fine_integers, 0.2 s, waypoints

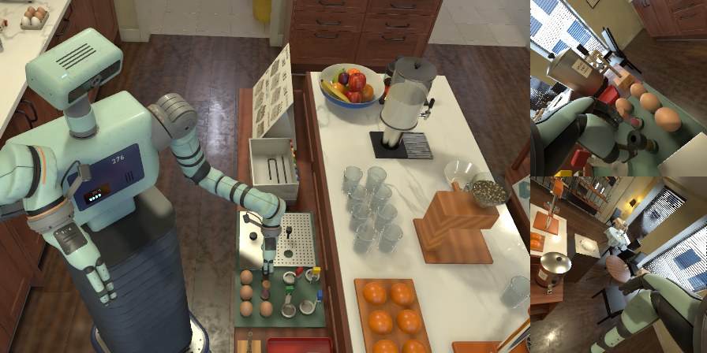R 432 -183 736, 0 0 -100, 100 0 0, 81, tips 13 -10 103, 18 89 104, 3 90 105. L 333 326 109, 0 0 -100, -80 60 0, 39, tips 13 -14 104, 18 -66 105, 4 -65 105. Base. Camera 880 -260 1420, -47 47 -74, 66 75 5
43193,-18257,73569,-22209,-22204,-13,8060,1260,-1035,10330,1783,8898,10428,338,8962,10528,33252,32587,10882,14095,-28031,-29,3939,1267,-1352,10439,1773,-6573,10503,355,-6530,10479,0,0,0

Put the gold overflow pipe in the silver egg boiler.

43176,-18246,73595,-22202,-22198,-5,8060,1258,-1031,10331,1784,8896,10429,337,8960,10529,33138,32688,9927,14097,-28031,-22,4007,1238,-1344,10403,1767,-6584,10470,356,-6555,10485,9,-4,-3
